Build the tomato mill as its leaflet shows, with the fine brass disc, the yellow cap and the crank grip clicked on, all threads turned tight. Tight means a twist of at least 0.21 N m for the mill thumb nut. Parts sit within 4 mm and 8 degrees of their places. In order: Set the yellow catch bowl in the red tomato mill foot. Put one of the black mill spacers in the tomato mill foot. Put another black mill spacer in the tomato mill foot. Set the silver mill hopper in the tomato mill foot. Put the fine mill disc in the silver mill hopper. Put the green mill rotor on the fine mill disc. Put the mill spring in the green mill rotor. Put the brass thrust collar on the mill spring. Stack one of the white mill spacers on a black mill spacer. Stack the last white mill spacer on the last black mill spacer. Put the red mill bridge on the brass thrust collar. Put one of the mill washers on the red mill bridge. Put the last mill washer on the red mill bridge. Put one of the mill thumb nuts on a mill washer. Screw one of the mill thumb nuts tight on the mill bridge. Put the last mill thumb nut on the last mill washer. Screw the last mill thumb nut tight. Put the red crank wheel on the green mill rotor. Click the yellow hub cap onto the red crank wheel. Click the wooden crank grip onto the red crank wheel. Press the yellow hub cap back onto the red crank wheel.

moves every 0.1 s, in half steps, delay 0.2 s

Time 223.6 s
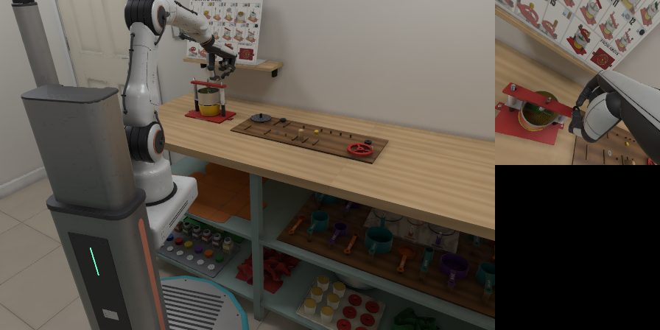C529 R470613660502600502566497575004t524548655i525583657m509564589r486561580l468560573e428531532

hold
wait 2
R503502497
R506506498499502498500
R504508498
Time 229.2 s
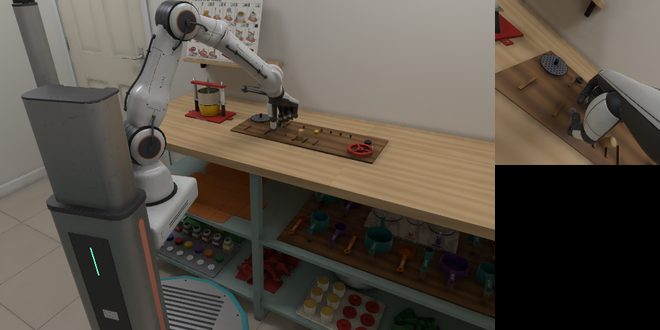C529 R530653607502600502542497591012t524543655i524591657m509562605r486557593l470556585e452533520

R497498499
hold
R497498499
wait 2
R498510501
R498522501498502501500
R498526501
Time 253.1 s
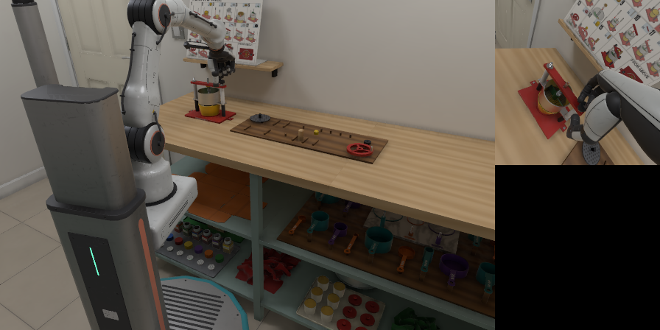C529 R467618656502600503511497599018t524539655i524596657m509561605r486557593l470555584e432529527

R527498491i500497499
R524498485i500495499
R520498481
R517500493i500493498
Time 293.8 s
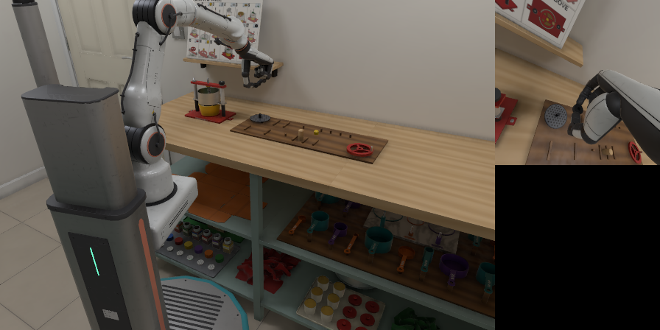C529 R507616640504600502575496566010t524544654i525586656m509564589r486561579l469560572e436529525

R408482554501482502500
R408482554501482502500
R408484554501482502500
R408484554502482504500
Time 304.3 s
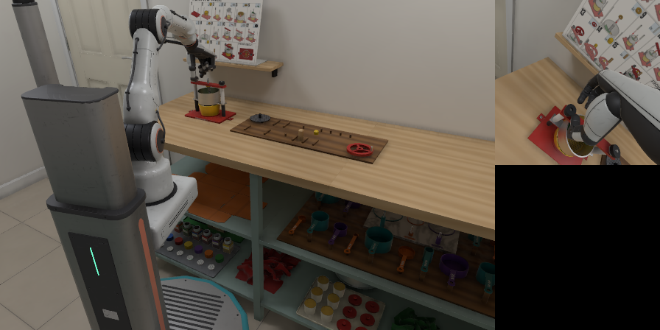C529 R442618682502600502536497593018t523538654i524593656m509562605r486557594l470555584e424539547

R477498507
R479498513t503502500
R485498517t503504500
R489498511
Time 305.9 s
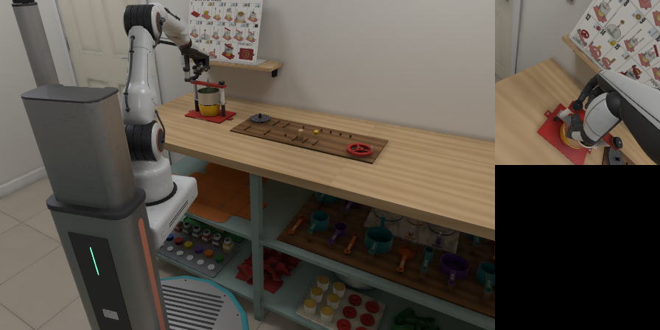C529 R437618678502600503536497593019t524539654i524597657m509562605r486557594l470555584e423536542

R518498506
R521498528
R517500541i499500500
R508500534i500502500
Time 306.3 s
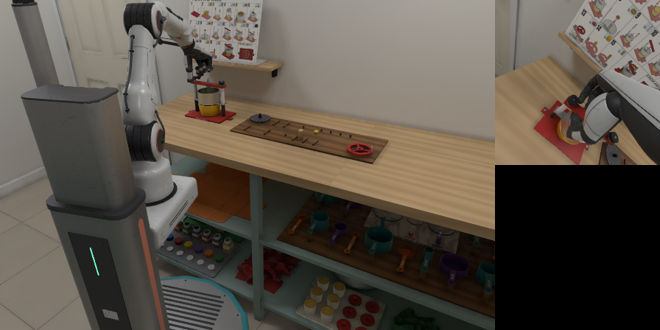C529 R441618676502600503536497593017t524539654i524592656m509561605r486557594l470555584e424535541

R495498513i500503501
R483496496
R476498495
R475498502
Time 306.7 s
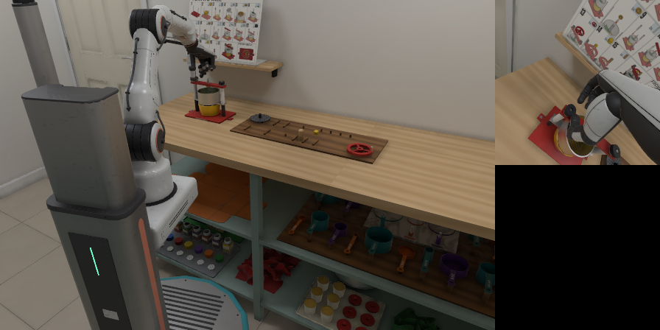C529 R442618682502600502536497593019t523537655i525593656m509562605r486557594l470555584e424539547

R479498507t502502500
R481498512
R485498517
R490498517t502505499
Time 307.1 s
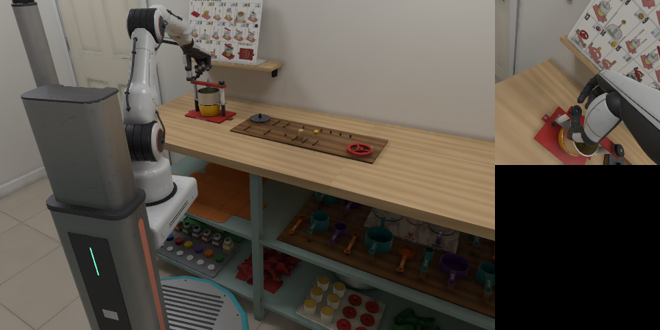C529 R438618683502600503536497593020t523536655i525594657m509562605r486557594l470555584e423539547

Rt502507499
hold
Rt500506499
hold
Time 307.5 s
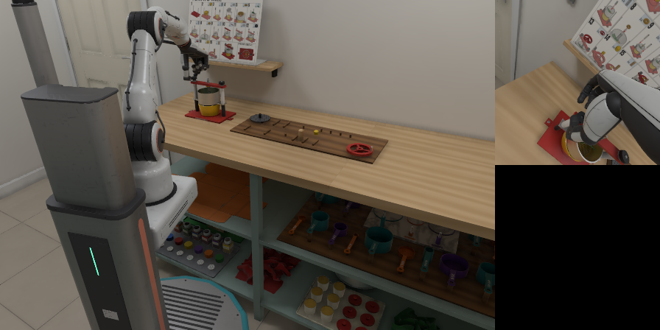C529 R435618686502600503536497593020t525537655i525594657m509562605r486557594l470555584e422541550

Rt498505498
R503496497
R495496483t497505498
R488496466
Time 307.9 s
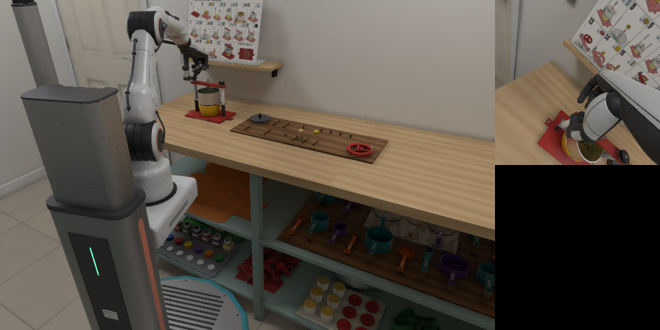C529 R435618686502600503536497593018t526539655i525594657m509562605r486557594l470555584e422541549

R489496455
R495496457t500498501
R506498478t500496501
R517500495t501496501
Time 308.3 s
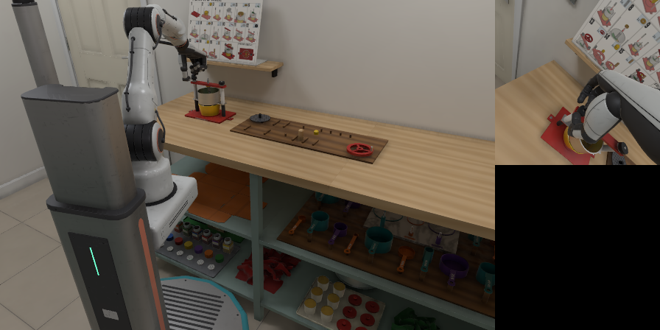C529 R433618680502600503536496593013t523543653i525594657m509562605r486557594l470555584e421537544

R525500498i500495498
R527500493i499495498
R525500487i499494498
R523500482
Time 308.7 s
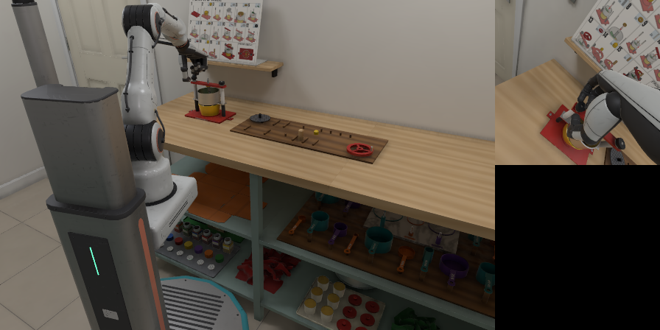C529 R435618679502600503536496593019t524539655i524598657m508562605r486557594l470555584e422536543

R515498479i500494498
R512498482i500494498
R516498502
R521498524i500494498
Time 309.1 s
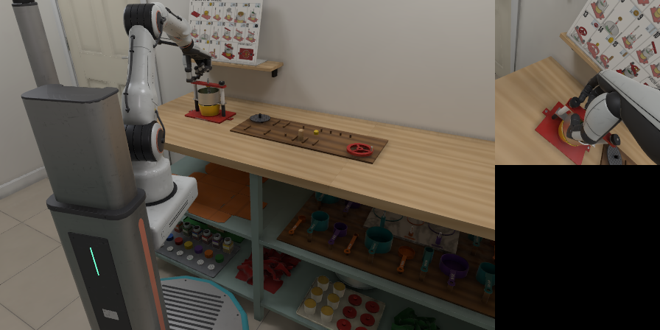C529 R439618676502600503536497593019t524539655i524596657m509562605r486557594l470555584e423535541

R520500537i500499500
R511500537i500502501
R496498517
R484496498i500502501
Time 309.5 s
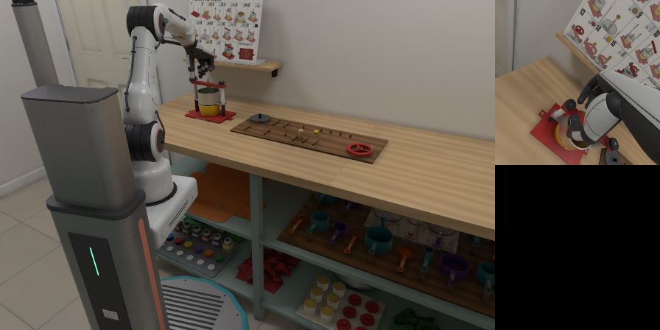C529 R443618680502600502536497593016t524539655i525591655m509561605r486557594l470555584e424538545

R476496495
R474498500
R476498506
R479498511
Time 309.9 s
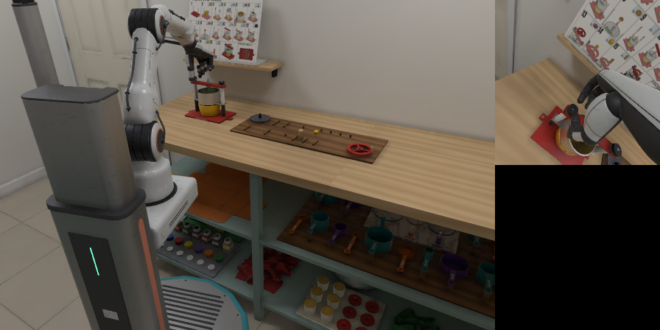C529 R440618682502600503536497593018t523538655i525594657m509562605r486557594l470555584e424539546

R485498517t503503499
R489498515t503504499
R487498495t502506499
R483496470t501506499
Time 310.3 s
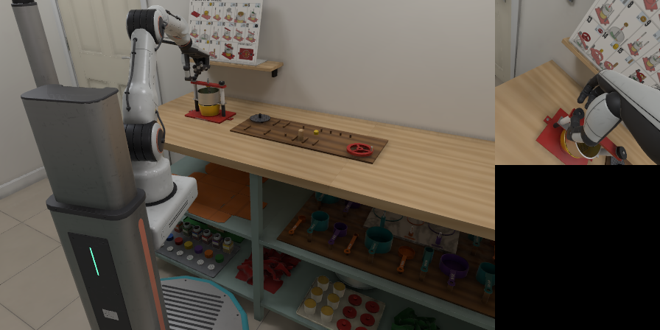C529 R436618684502600503536497593021t524535655i525594657m509562605r486557594l470555584e422540548

R486494456t499503499
R493496457t499499500
R508498477
R519500494t499498501
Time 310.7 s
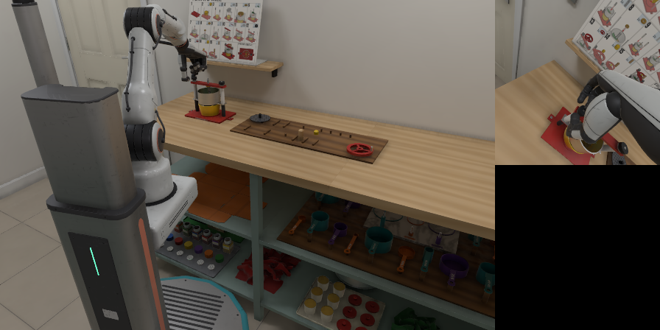C529 R433618680502600503536496593015t526541654i525594657m509562605r486557594l470555584e421537544

R527500497t499499500i499496498
R527500493i499496498
R525500487i500495498
R521500483i500494498
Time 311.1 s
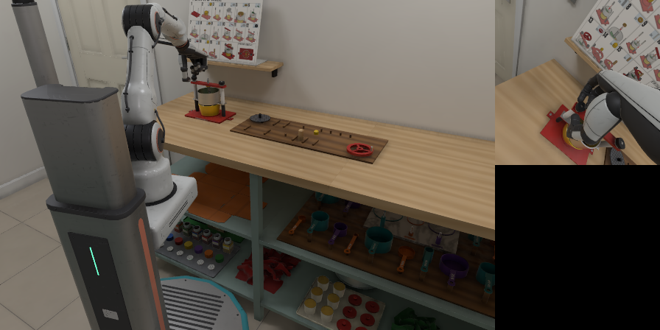C529 R435617678502600503536496593019t524539655i524598657m508562605r486557594l470555584e422536542

R515498479i500493498
R514498481
R519498503
R522500526i500495498
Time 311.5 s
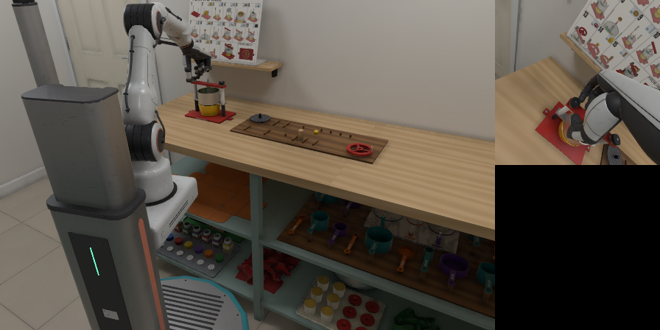C529 R439618676502600503536497593019t524539654i524597657m509562605r486557594l470555584e423535540

R518500538i500499500
R508498536i499502501
R496498517
R484498498
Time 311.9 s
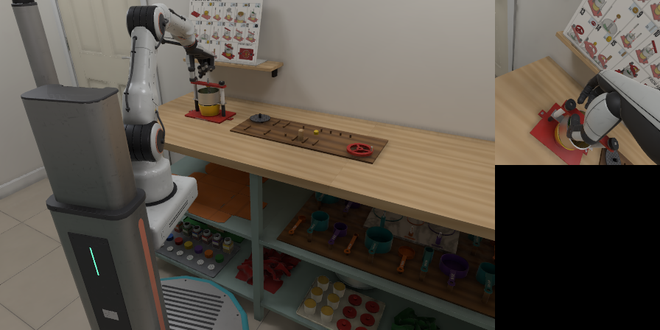C529 R443618680502600502536497593016t524539654i525592655m509561605r486557594l470555584e424538545

R478498494i500501500
R476498499t502501500
R479498507
R479498511
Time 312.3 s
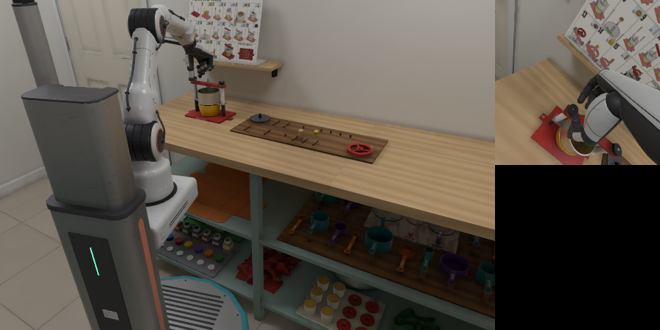C529 R440618682502600503536497593018t523538655i524594656m509562605r486557594l470555584e424539546

R484498518t503503500
R489498515t503505499
R489498494
R485496469t501506499
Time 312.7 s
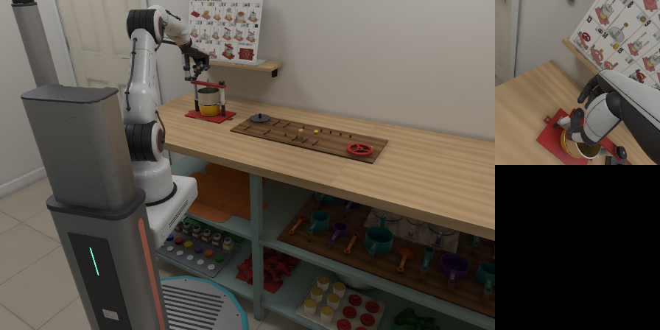C529 R436618684502600503536497593021t524535655i524594656m509562605r486557594l470555584e422540548

R486496456t500503499
R493496457t499499500
R506498478t498498500
R517498495
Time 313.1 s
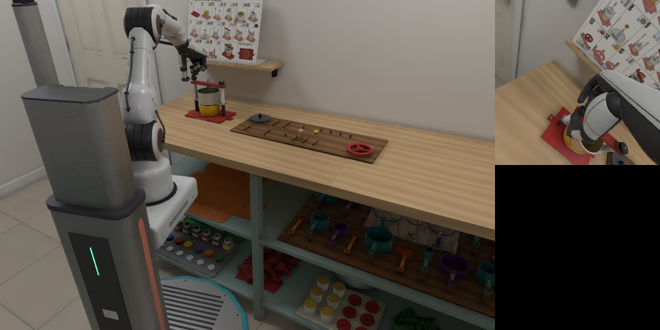C529 R433618680502600503536496593015t526541654i524594656m509562605r486557594l470555584e421537544

R527500497i500495499
R529498492i500495499
R525500487
R521500483i500493498
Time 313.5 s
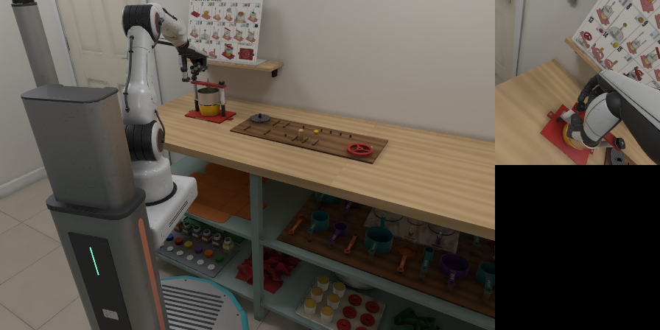C529 R434618678502600503536496593019t524539654i524598657m509562605r486557594l470555584e422536542

R517498478
R510498478i501493498
R505498485
Ri501494497
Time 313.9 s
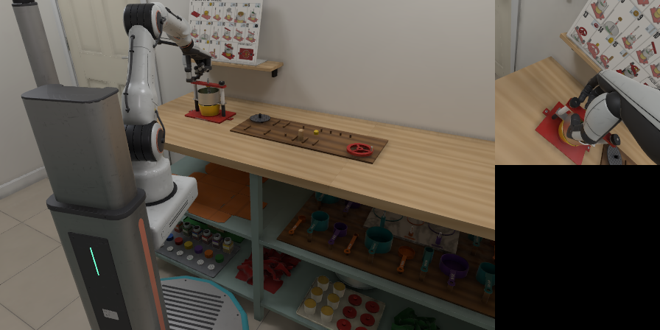C529 R439618676502600503536497593019t524539654i524596657m509562605r486557594l470555584e423535540

hold
hold
hold
R510498513
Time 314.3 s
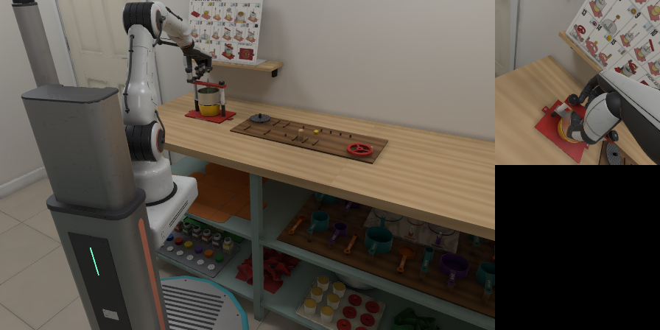C529 R440618674502600503536497593017t524539654i524594656m509561605r486557594l470555584e423534539

R519498529
R519498540
R512498538i499502501
R497498519i499503502
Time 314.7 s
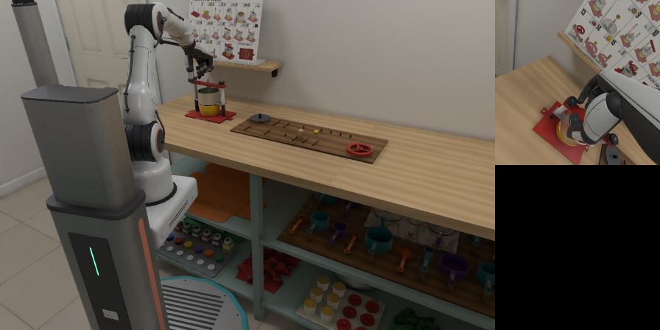C529 R441618677502600502536497593016t524539654i525591655m509561605r486557594l470555584e424536542

R485498500
R478496494i500502501
R476498499t502500500i500501500
R476498506
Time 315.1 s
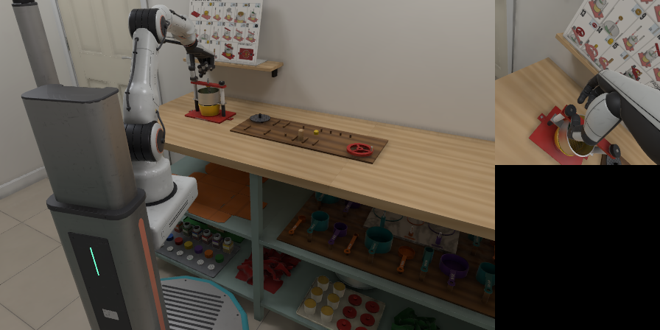C529 R442618682502600502536497593017t523539654i524593656m509562605r486557594l470555584e424539546

R479498511t503501500
R483498516t503503500
R487498516t503504499
R488498497t502505499
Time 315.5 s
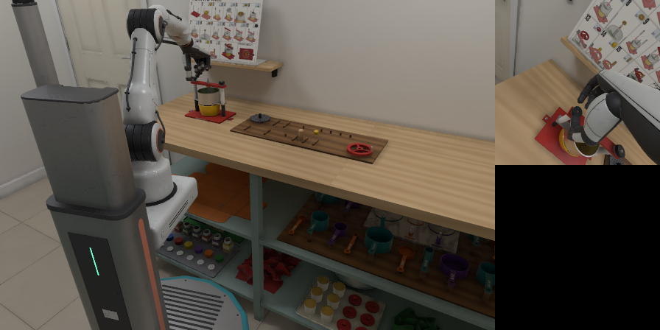C529 R437618683502600503536497593021t523536655i524594656m509562605r486557594l470555584e423539547

R484496472t501506499
R486496456t500503499
R492496456t499500500
R505498476
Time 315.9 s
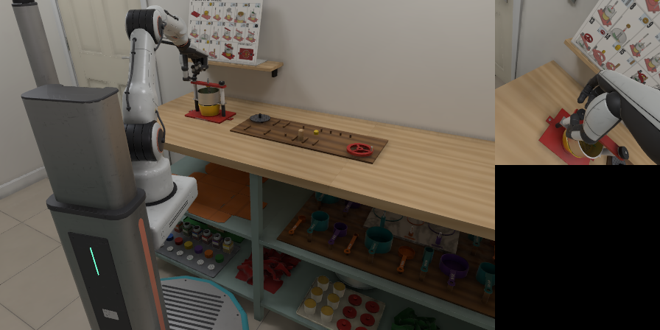C529 R434618683502600503536497593017t526540655i524594656m509562605r486557594l470555584e421539546

R517500493t499498500
R527502497t499499500i500494498
R529500492i500494498
R525500487i500494498
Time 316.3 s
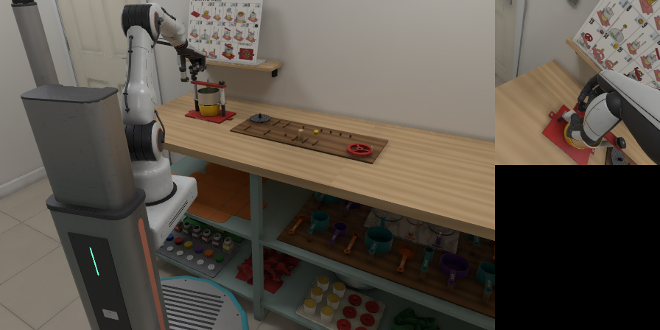C529 R433617678502600503536496593019t525540655i524599657m509562605r486557594l470555584e421536542

R521500483i500493498
R515498479i501492498
R514498481
R517498499i501493498
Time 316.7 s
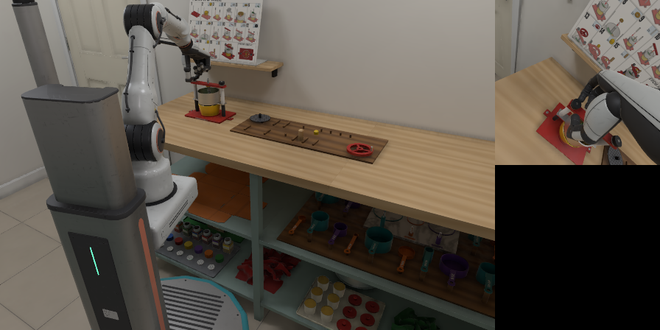C529 R438618677502600503536497593019t524539655i524597657m509562605r486557594l470555584e423536541

R521500524
R518500538i500499500
R512500538i500503501
R497498519
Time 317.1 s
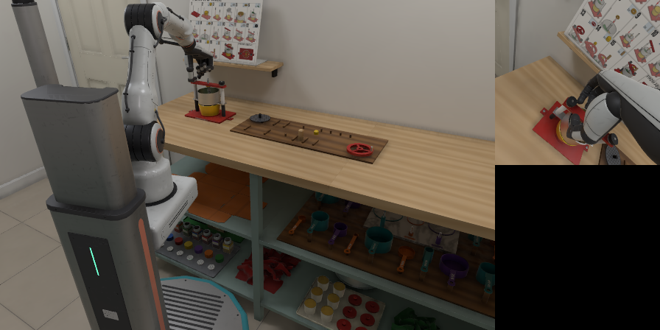C529 R441618677502600503536497593016t524539655i525591655m509561605r486557594l470555584e424536542

R485498500i499503501
R478496494
R476498499
R478498505t502501500
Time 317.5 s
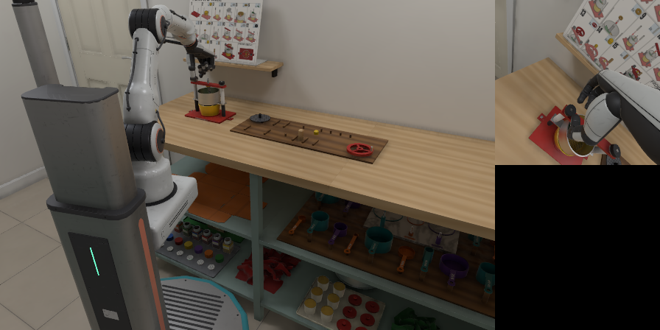C529 R442618682502600502536497593018t523538655i525594656m509562605r486557594l470555584e424539546

R479498511
R483498516t503503500
R487498516t503505499
R488498497
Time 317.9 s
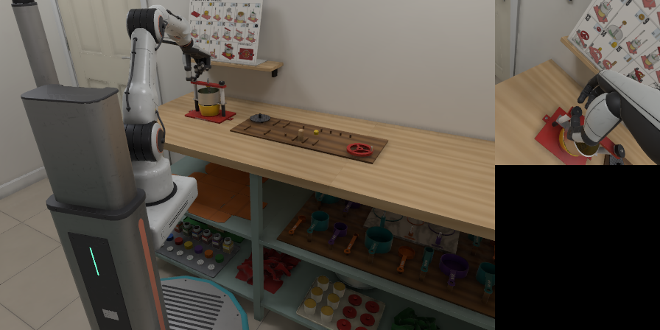C529 R437618683502600503536497593021t523536655i524595657m509562605r486557594l470555584e423539547

R484496472t501506498
R486496456t500503499
R492496456t499499500
R505498476
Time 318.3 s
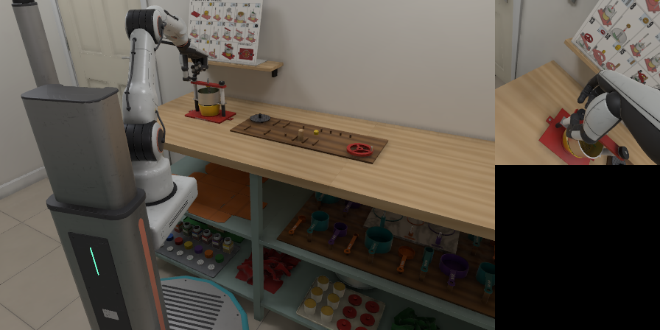C529 R434618683502600503536497593017t526540654i524595657m509562605r486557594l470555584e421539547

R518500492
R527500497t499499500i501494497
R527500493i500493497
R525500487
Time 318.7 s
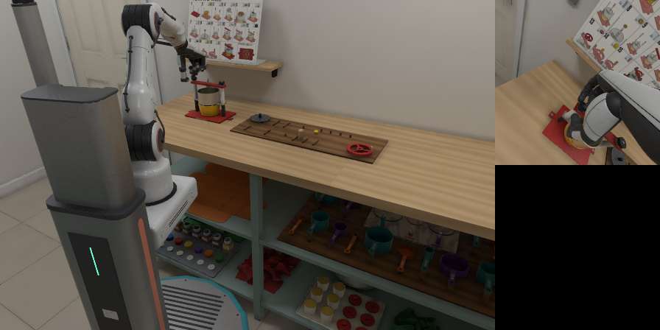C529 R433618678502600503535496593020t525539654i524599658m509562605r486557594l470555584e421536542

R523498482i501493498
R517498478i501492498
R512498482i501492498
R515500500
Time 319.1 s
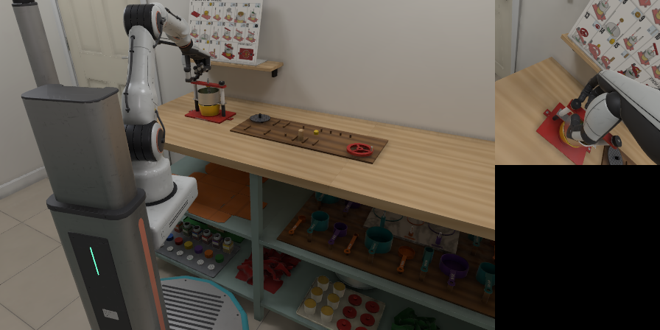C529 R438618677502600503536497593019t524539654i524597657m509562605r486557594l470555584e423536541

R521500524i501494498
R520500537i500498499
R512498538i500503501
R497498519i499504501
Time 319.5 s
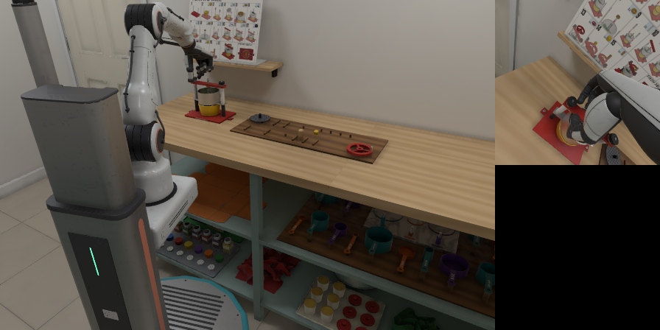C529 R441618677502600503536497593016t524539654i525590655m509561605r486557594l470555584e424536542

R484496498
R477496492t501501500
R476498499
R476498506t502501500
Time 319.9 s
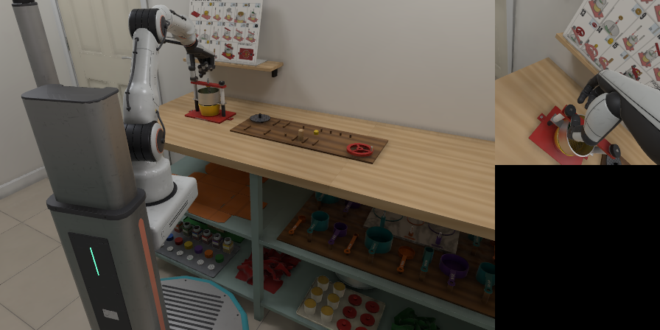C529 R442618682502600502536497593018t523538655i524594656m509562605r486557594l470555584e424539546

R479498511
R483498516t503503500
R490498517
R497498512t502505499
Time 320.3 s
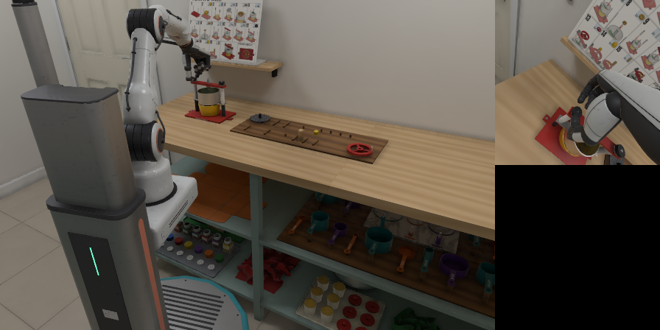C529 R437618683502600503536497593021t523536655i524594656m509562605r486557594l470555584e423539547

Rt501506498
Rt500506498
Rt499506498
hold
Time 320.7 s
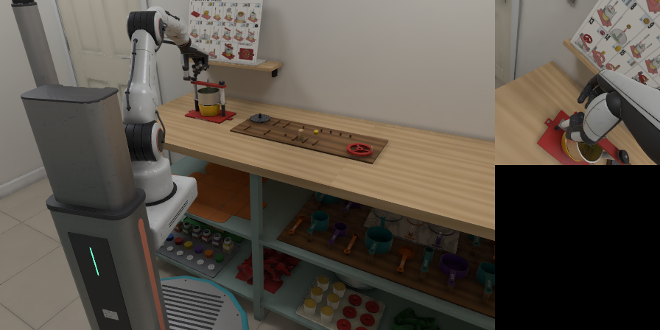C529 R435618686502600502536497593020t526537655i524594656m509562605r486557594l470555584e422541550

R503496497
R495496483t498506498
R489496468
R488494455t498503499
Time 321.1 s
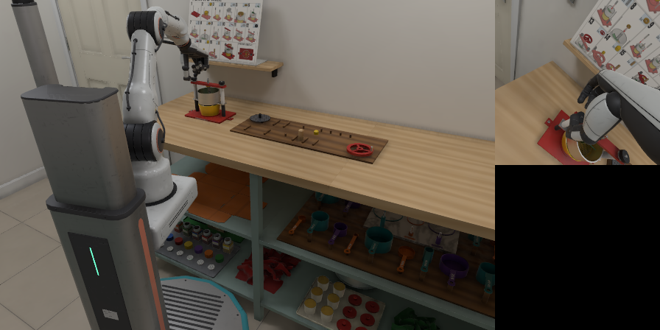C529 R435618686502600503536497593018t526538655i524594656m509562605r486557594l470555584e422541549

R492496456t499498501
R504498474t500496501
R517502493t500496501
R527502497i500494499
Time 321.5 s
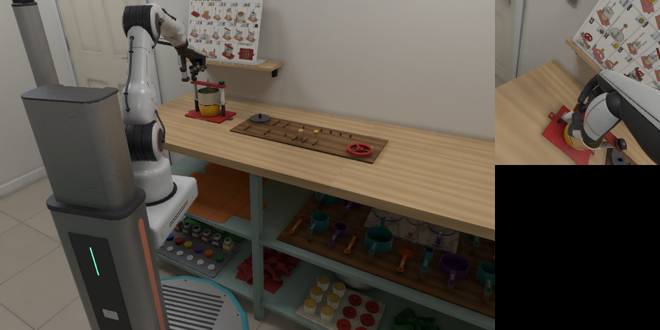C529 R432617678502600504536496593015t524543653i524598657m509562605r486557594l470555584e421536542

R527500493i500493499
R525500487
R523502482i501493498
R517502478i501493498
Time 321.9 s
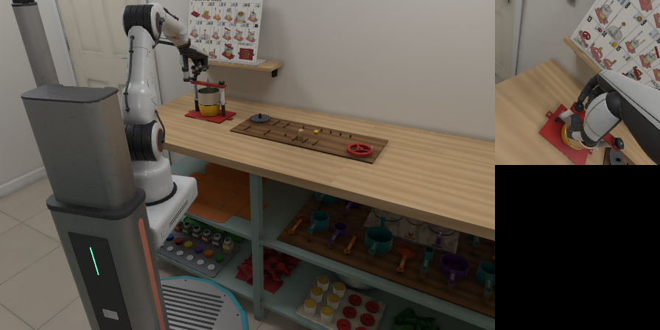C529 R436617678502600503536496593019t524539654i524598657m509562605r486557594l470555584e422536542

R513500479i501493498
R517500499i501493498
R522500521
R518502538i500497499
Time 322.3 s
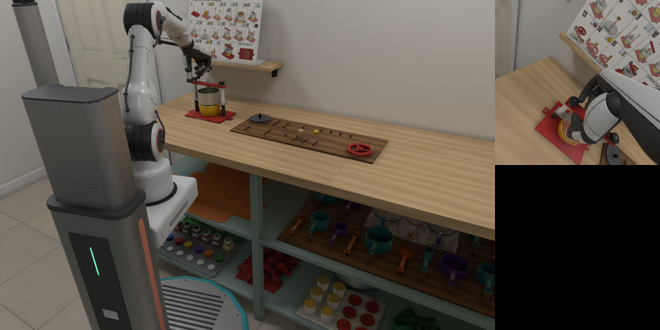C529 R440618675502600503536496593018t524539654i524596657m509562605r486557594l470555584e423535540

R509498537i499502500
R497498519i499504501
R487496499
R478496494
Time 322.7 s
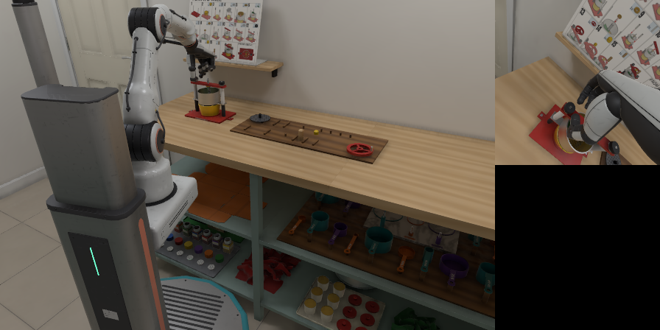C529 R443618682502600502536497593016t524539654i525591656m509561605r486557594l470555584e424539546

R476498499t502500500
R476498506
R479498511t503502500
R483498516t502503500
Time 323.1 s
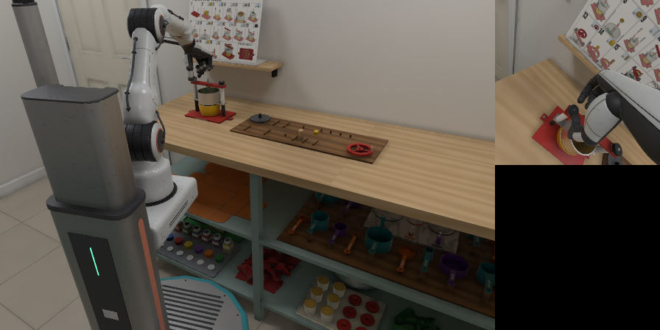C529 R439618682502600503536497593019t522537655i524594656m509562605r486557594l470555584e423539546

R490498517
R495500513t503506499
Rt503507498
Rt503509498
